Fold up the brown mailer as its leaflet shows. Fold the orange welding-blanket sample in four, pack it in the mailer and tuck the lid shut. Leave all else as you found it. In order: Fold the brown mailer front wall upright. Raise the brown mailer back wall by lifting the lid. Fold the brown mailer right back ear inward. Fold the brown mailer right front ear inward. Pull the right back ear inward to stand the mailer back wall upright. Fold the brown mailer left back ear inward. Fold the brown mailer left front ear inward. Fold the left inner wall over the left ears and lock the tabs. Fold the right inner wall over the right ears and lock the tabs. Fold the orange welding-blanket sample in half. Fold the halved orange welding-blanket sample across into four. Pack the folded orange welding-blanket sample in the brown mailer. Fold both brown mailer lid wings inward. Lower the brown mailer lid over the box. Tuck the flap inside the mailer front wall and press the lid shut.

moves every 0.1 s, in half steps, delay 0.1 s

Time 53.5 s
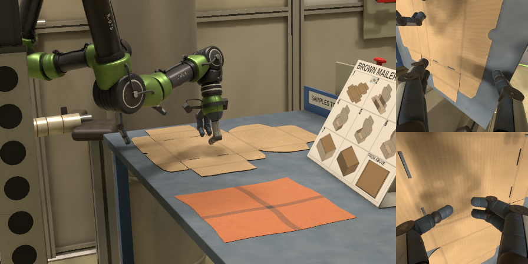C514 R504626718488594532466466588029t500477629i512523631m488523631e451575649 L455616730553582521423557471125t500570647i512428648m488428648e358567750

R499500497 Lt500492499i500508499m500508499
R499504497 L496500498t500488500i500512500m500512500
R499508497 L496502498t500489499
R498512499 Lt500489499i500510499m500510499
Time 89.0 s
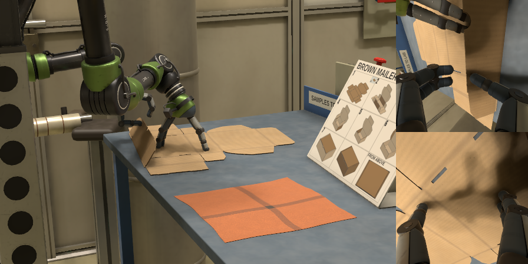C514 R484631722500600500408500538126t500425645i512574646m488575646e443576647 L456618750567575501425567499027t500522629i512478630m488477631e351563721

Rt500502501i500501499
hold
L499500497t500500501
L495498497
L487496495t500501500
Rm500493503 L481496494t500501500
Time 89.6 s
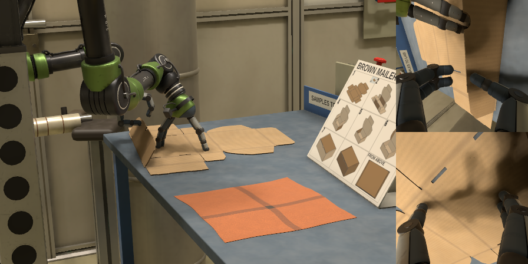C514 R484631722500600500408500538126t500425645i512574646m488575646e443576647 L455617750567574501426567499027t500522629i512478630m488477631e350563720

Rt500502502 L475496491t500502500
L474498493t500502501
Ri500500501 L474500493
L478500495
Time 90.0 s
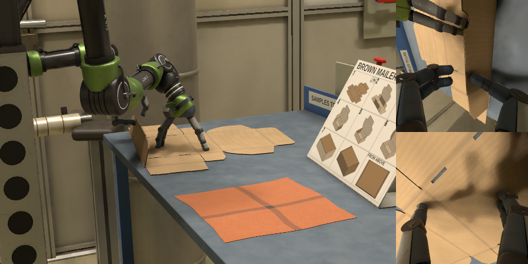C514 R484630722500600500408500538126t500424646i512574646m488575646e443576647 L451617749567574501426567499028t500523629i512478630m488477631e347560718

L481502494t500501501
Rt500503500 L484504496
L488504498
Rm500493503 L494502499
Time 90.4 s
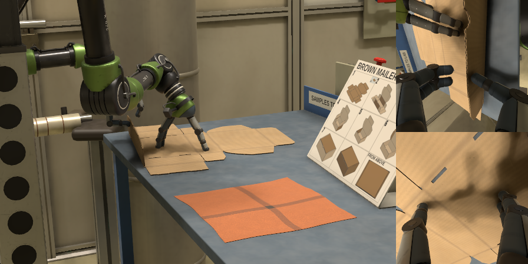C514 R484630722500600500408500538126t500425646i512574647m488574647e443576647 L447617748567574501426567499029t500524630i512478630m488477631e343557716

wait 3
Rm500492502
Lt500500499
L502502501
hold
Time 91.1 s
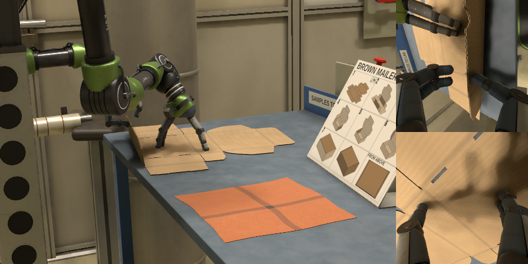C514 R484631722500600500408500538126t500425645i512574647m488574646e443576647 L446617748567574501426567499029t500524630i512478630m488477631e343556715

Ri500499500m500492503
Lt500499500
hold
Rt500503502i500499500
L500500500t500499501
L496502498
L492504498
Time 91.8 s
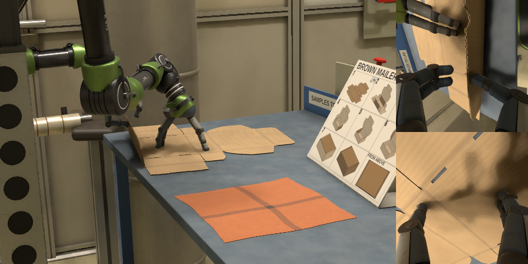C514 R484631722500600500408500538126t500424645i512574646m488574646e443576647 L446617748567574501426567499029t500524629i512478630m488477631e343557715

L488506498
L484508496
L482508495
L484510496t500501500
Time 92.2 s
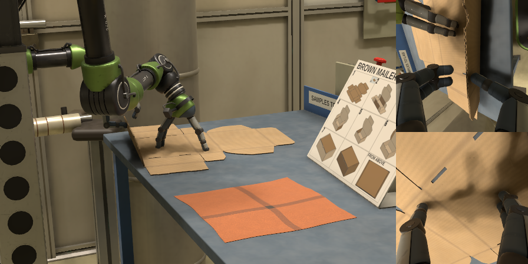C514 R484631722500600500408500538126t500425646i512574646m488574646e443576647 L444618747567574501426567499028t500523630i512478630m488477631e342555714

Ri500499501 L486510497
L490508497
hold
Rm500492504
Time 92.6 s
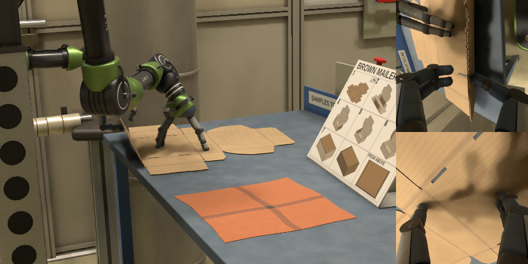C514 R484630722500600500408500538126t500425646i512574646m488574646e443576647 L442620747567574501426567499029t500524630i512478630m488477631e340553712

L500500500
hold
Rm500492503
R497514496t500504501
R497510496
R499504497
R504498497m500492502
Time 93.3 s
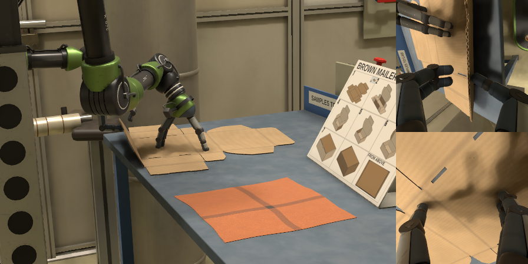C514 R484630722500600500408500538126t500425645i512574647m488574647e443576647 L441620747567574501426567499029t500524630i512478630m488477631e340553711

R512494502t500503501
R524494506m500493502
R533496511t500499500m500496501
R535502515t500497499m500499500
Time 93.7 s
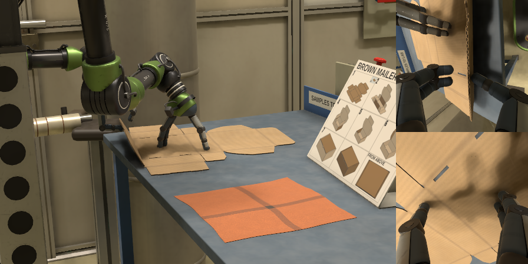C514 R486630722501600499408501538126t500428646i512574647m488569648e443576648 L441620747567574501426567499029t500524630i512478630m488477631e340553711

R533506514i500501500m500501500
R525512509m500502499
R518514505m500501500
R508516502i500499500m500499500
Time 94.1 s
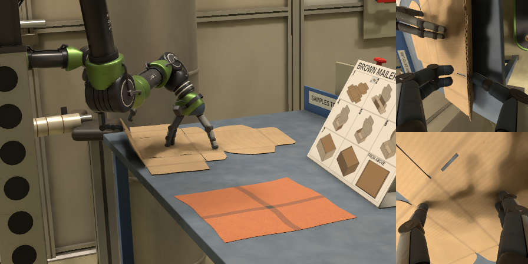C514 R492630725501600499407501538126t500425646i512575647m488572647e445576651 L441620747567574501426567499029t500524630i512478630m488477631e340553711

R504518500m500498501
R503520499i500496501
R503522499t500499500
Ri500494502
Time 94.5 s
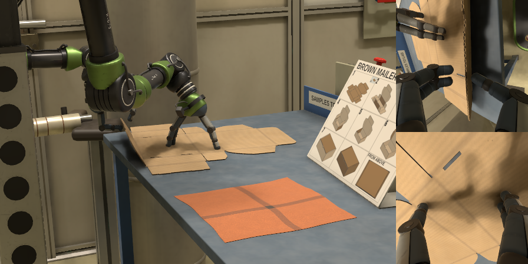C514 R493631725500600500407500537126t500426646i512577645m488575646e446575652 L441620746567574501426567499029t500524630i512478630m488477631e340553711

R500522500m500496502
Ri500493502
hold
Ri500493503m500495502
hold
R501520498
R501518498
Ri500493503
hold
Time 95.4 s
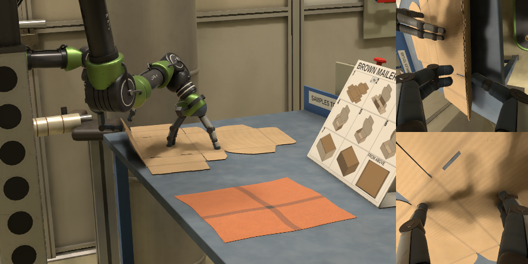C514 R493631725500600500407500538126t500425646i512575646m488575646e446576652 L441620747567574501426567499029t500524630i512478630m488477631e340553711

Rt500499499
Rm500495503
hold
Rm500494503 L504500502
Ri500492503m500494502 L511498508
L520494513
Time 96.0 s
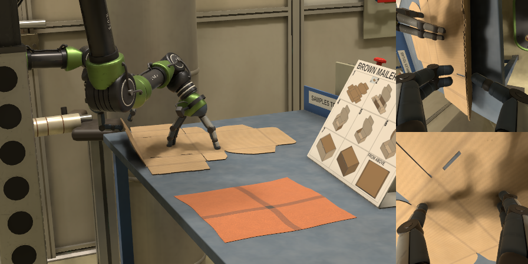C514 R493631725500600500407500538126t500425645i512575646m488575647e446576652 L441620747567574501426567499029t500524630i512478630m488477631e340553711

L527490513
Rt500500501 L529488509
Rm500494502 L532488508
L536490509t500499499
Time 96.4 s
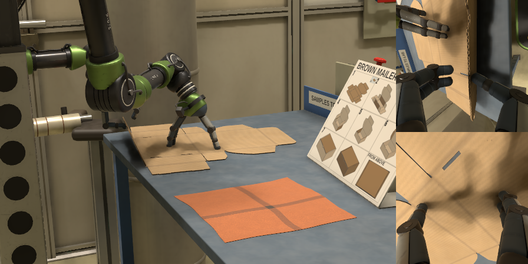C514 R493631725500600500407500538126t500424645i512574646m488574647e446576652 L445618748567574501426567499029t500524630i512478630m488477631e343556712

L538494510
L539496508t500498499
Rt500501500 L539500508
L539502508
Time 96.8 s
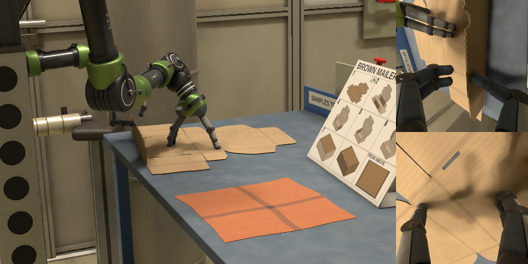C514 R493631725500600500407500538126t500424646i512574647m488574647e446575652 L450617750567574501426567499030t500525630i512478630m488477631e347560716

L539508508t500497499
Rt500501500 L538512510
L538516510
L535518508
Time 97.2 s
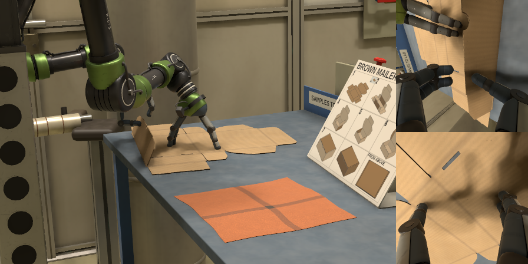C514 R493631726500600500408500538126t500424645i512574647m488574647e446575652 L456618751567574501426567499030t500524629i512478630m488477631e352564720

L531520506t500497500
Rt500502501 L528522506
L525522505
L523522504t500500501
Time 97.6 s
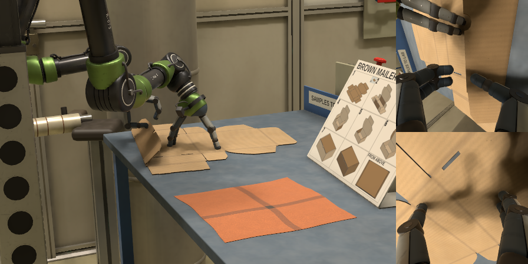C514 R493631726500600500408500538126t500424645i512574647m488573647e446575652 L461621752567575501425567499027t500522628i512478630m488477631e357567722

Rt500503501 L523522504
L521524503t500503504
Rm500498501 L520522502t500505505
R496520495t500504502 L517520502t500507506
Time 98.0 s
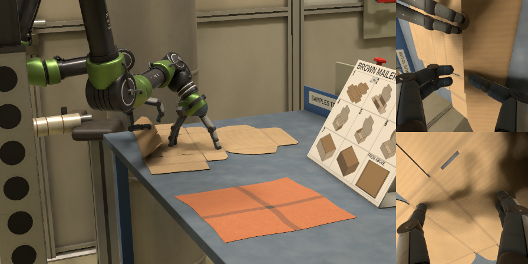C514 R493630726499600501408499539126t500423645i512572647m488572647e446575652 L463623753566575502425566499023t500518625i512478630m488477631e359568724

Ri500496501m500499501 Lt500509508
Lt500511509
Rt500505502i500497501m500501500 Lt500513510
Lt500515510
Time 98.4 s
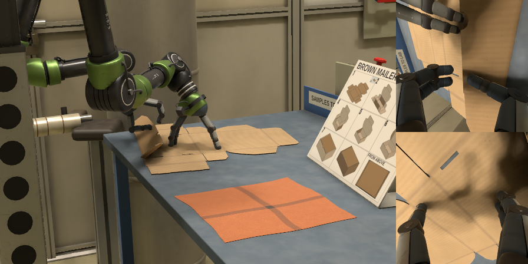C514 R493630726499600501408499539126t500424645i512572647m488571648e446575652 L463624753566575502425566499022t500517625i512478630m488477631e359568724

Ri500498501 Lt500516510
Rt500505502i500498501m500502499 Lt500517511
Ri500499501 Lt500519511
Rm500502499 Lt500520511
R496520495m500502499 Lt500520511
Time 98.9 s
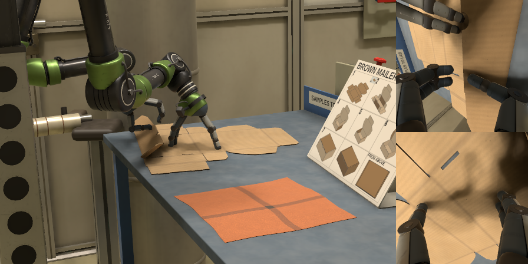C514 R493630726500600501408499539126t500424645i512572647m488572647e446575652 L463623753566575502425566499023t500518626i512478630m488477631e359568724

Rt500505502i500499500m500503499 L515518501t500521510
L513516501t500521510
Ri500499500m500503499 L509510500t500522509
Rm500503499 L501502498
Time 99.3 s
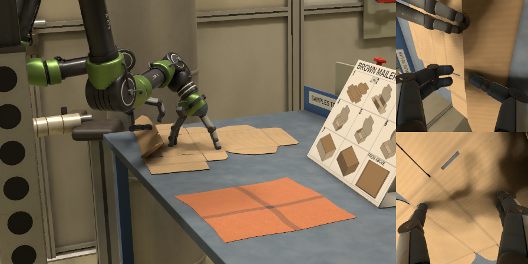C514 R493630726500600501408500539126t500425645i512573647m488573647e446575652 L463623753566575502425566499024t500519627i512478630m488477631e359568724

L493494496t500521508
Rt500505503i500499501 L479488493
L468484492
Rm500502500 L461484492t500508503
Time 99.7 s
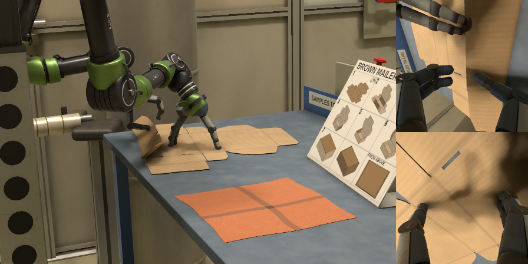C514 R494631725500600501408500539126t500425646i512574646m488574646e446576652 L462620752566575502425566499037t500532633i512478630m488477631e357567723

Ri500498501 L459484491t500501500
Rt500504501 L457488490t500496499
L458492489t500492498
L465496492t500490497
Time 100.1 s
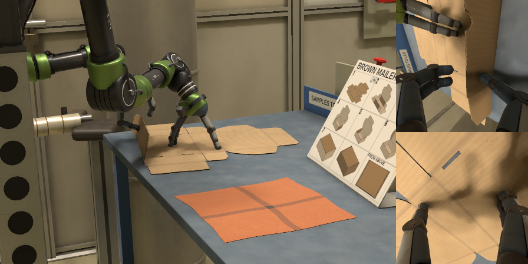C514 R494630726501600500408500539126t500426647i512574647m488574647e446575652 L455617751567575501425567499044t500539635i512478630m488477631e351563719

Rt500503501 L473500494t500490496
Rt500503501i500497501 L480502496t500491496
L486502497t500494497
L492502498
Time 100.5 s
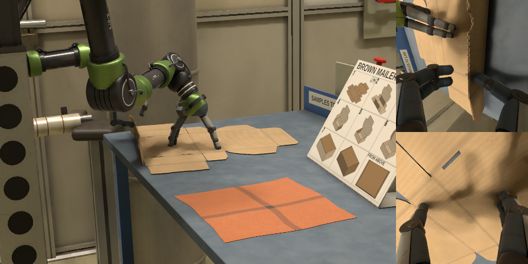C514 R494630726500600500408500539126t500426646i512575646m488575647e446575652 L450617750567574501426567499032t500527631i512478630m488477631e346559716

Rt500503501m500501499
hold
hold
R494516494t500502501 L500498500
R494506494e496488498 L500488500e500486500
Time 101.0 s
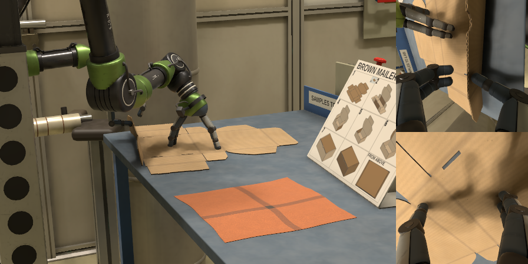C514 R493631726500600500408500539126t500426646i512575646m488575646e446575652 L449617749567574501426567499029t500524630i512478630m488477631e346558715

R494488494e496470498 L500470500e500470500
R496468495m500501500e498454499 L500452500e500454500
R496450498t500501500e498448499 L501444498e500448500
R498446499t500499500i500501500m500499501e500446500 L499446497e500448500
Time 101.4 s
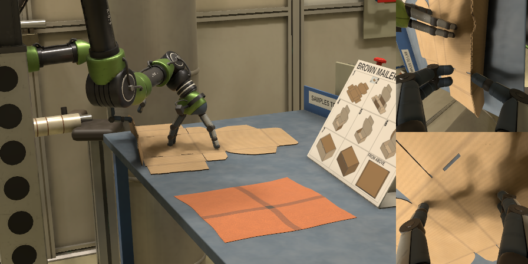C514 R493628725501600499408501538126t500427646i512572647m488575646e445572652 L449613750567574501426567499029t500524630i512478630m488477631e345554715

R498456499t500498499e500452500 L499458497e500452500
Rt500498499i500502499e500468500 Le501470498
Rm500499500 L500492500
hold
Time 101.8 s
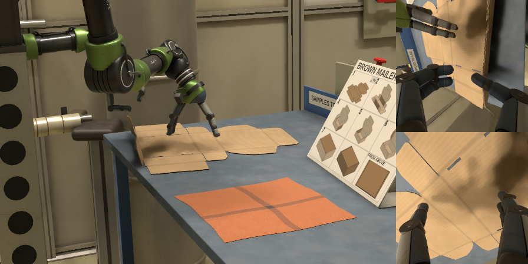C514 R493621725501600499408502538126t500426646i512573647m488575647e445563652 L449605749567574501426567499029t500524630i512478630m488477631e345546715

hold
hold
R506494494504504505500
R510490490509508509500
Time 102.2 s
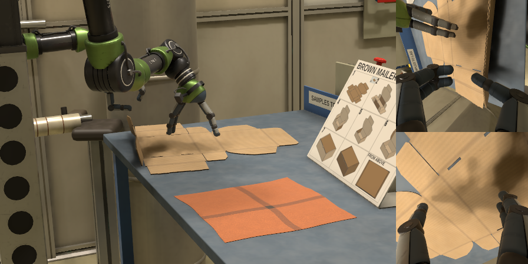C514 R493621725501600499408502538126t500425645i512574646m488574647e445563652 L449605750567574501426567499029t500524630i512478630m488477631e346546715

R519486483513512514500
R522484480517516519500 L499500497
R528480479518518521500 L498500495499498502500
R528480479520518522500 L497502489501498503500
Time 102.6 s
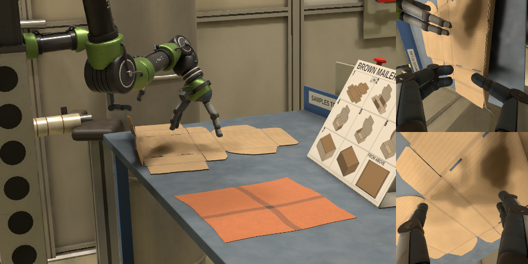C514 R496618723492599507411490545126t500425645i512574646m488574647e446563650 L449605749567574501426567499029t500524630i512478630m488477631e346546715

R528480479520518522500 L495502484500496504500
R526480478520518522500 L495502479501496507500
R526480478520518522500 L496502477500494509500
R526480478520518522500 L496504477500494509500
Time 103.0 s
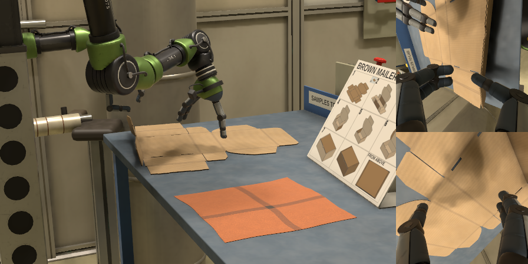C514 R501615720480596521419472552126t500425645i512574646m488574647e448564647 L448605747564577503424564497029t500524630i512478630m488477631e344546720

R528482479520518522500 L495504477498494508500
R528480479520518522500 L495504477498494508500
R528480479520518522500 L495502477500494509500
R526480478518518521500 L495502477500494509500
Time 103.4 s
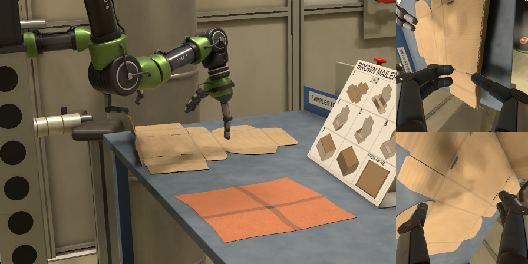C514 R505611716470589535430455556126t500425645i512574646m488574647e449564646 L448606743560580505420560494029t500524630i512478630m488477631e343547729

R527484476518518521500 L495504477500494509500
R527486476520518522500 L495504477500496509500
R530490475520518522500 L496504475500496509500
R531494476520518522500 L496504475498496508500
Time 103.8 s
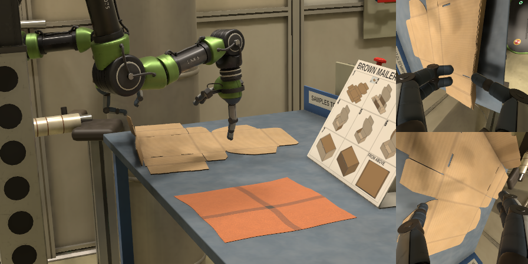C514 R510608713463580548444440557126t500425645i512574646m488574647e452563645 L447607739555583506417556491029t500524630i512478630m488477631e344548737

R531496476520518522500 L497504473498496508500
R531498476520518522500 L497506473499496506500
R530498475520518522500 L497506473499496506500
R530498475518518521500 L497506473499496506500
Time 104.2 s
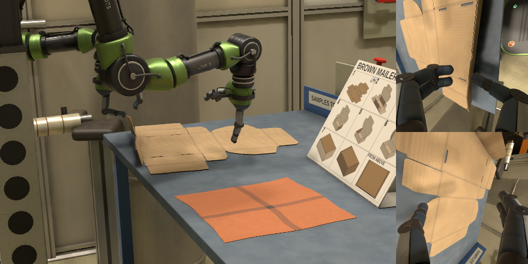C514 R516607709459568561459426554126t500425645i512574646m488574647e455563644 L446608735551585507415552488029t500524630i512478630m488477631e347550743

R530498475518518521500 L498506474499498506500
R531498476518518521500 L499506472499498506500
R531498476520518522500 L499506472499498506500
R530500475520518522500 L499506472499498506500
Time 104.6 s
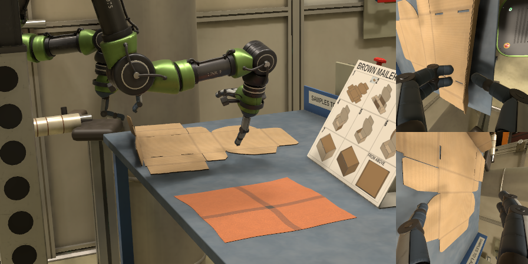C514 R521607705458555573475416549126t500425645i512574646m488574647e459562643 L446609730548587508414549486029t500524630i512478630m488477631e350551748

R530498475520518522500 L499506472499498506500
R530498475520518522500 L498506474498498508500
R530498475520518522500 L498508474499498506500
R530498475518520521500 L500508475499498506500
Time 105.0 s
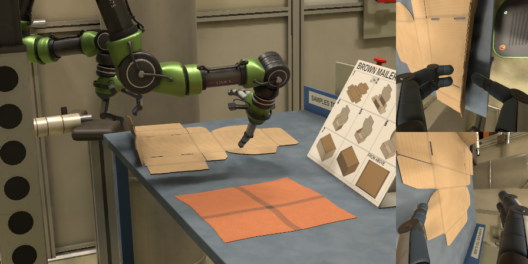C514 R527606701460539583493409540126t500425645i512574646m488574647e464561641 L446610726544589508412545485029t500524630i512478630m488477631e355553752

R529498477518520521500 L501512478
R529500477518518521500 L503512481498498504500
R529498477520518522500 L503514486498498504500
R529498477520518522500 L503516490
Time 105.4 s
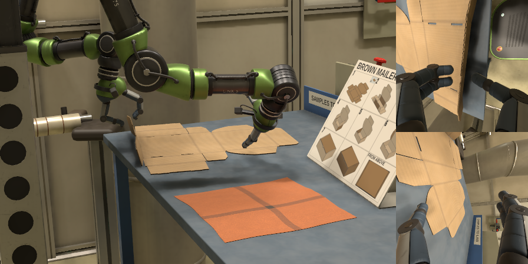C514 R532606698466524591509405529126t500425645i512574646m488574647e468560640 L447612722542591508411542484029t500524630i512478630m488477631e359555753

R529498477520518522500 L507520492
R529500477518518521500 L507522495
R528500479518518521500 L508524498
R526502478520518522500 L509524500
